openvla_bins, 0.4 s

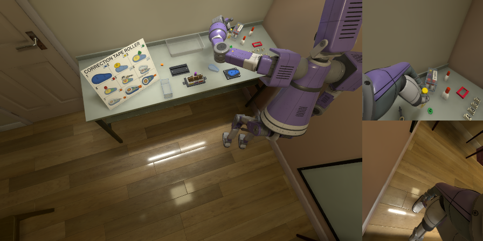R 898 34 1663, -20 -14 97, -8 99 13, 96, tips 15 -12 123, 21 106 124, 4 106 125, -13 107 122. L 387 -712 1326, 61 31 73, -2 93 -38, 6, tips 15 -31 125, 16 -59 125, 7 -44 69, -10 -41 61. Base. Camera 1917, 5 -37 -93

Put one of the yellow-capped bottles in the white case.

128 128 128 128 128 128 255 128 128 128 128 128 128 128 128 128 128 128 128 63 180 103 126 142 164 0 128 128 128 128 128 128 128 128 128 128 128 128 128 128 128
